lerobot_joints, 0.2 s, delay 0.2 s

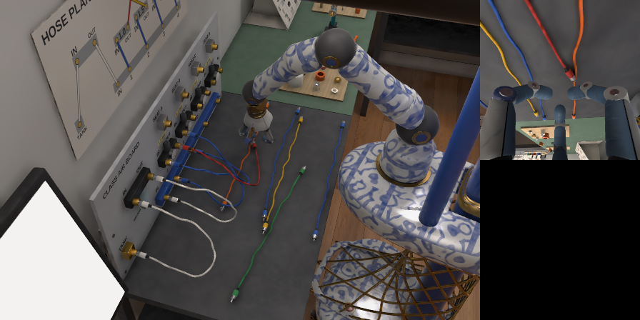R joints -29 42 -22 104 -5 36 38, 527 28 869, 6 -28 -96, 93 -34 16, 27, tips 0 -21 133, 18 11 132, -19 11 132. Torso joints 552. Base. Camera -54 1099 2029, 36 -59 -72, -86 -52 -1
{"j1.pos": -29.2, "j2.pos": 41.5, "j3.pos": -21.8, "j4.pos": 104.4, "j5.pos": -4.6, "j6.pos": 36.2, "j7.pos": 37.7, "grip.pos": 19, "thumb_x.pos": 0.0, "thumb_y.pos": -21.3, "thumb_z.pos": 132.7, "index_x.pos": 18.3, "index_y.pos": 10.7, "index_z.pos": 132.3, "middle_x.pos": -18.9, "middle_y.pos": 10.9, "middle_z.pos": 132.3, "t1.pos": 551.5, "forward.pos": 0.0, "left.pos": 0.0, "turn_left.pos": 0.0}

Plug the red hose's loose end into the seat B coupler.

{"j1.pos": -27.2, "j2.pos": 48.7, "j3.pos": -20.6, "j4.pos": 99.5, "j5.pos": -3.4, "j6.pos": 33.8, "j7.pos": 38.1, "grip.pos": 19, "thumb_x.pos": 0.0, "thumb_y.pos": -21.5, "thumb_z.pos": 132.6, "index_x.pos": 18.2, "index_y.pos": 10.5, "index_z.pos": 132.3, "middle_x.pos": -18.9, "middle_y.pos": 11.0, "middle_z.pos": 132.2, "t1.pos": 551.6, "forward.pos": 0.1, "left.pos": 0.0, "turn_left.pos": 0.0}
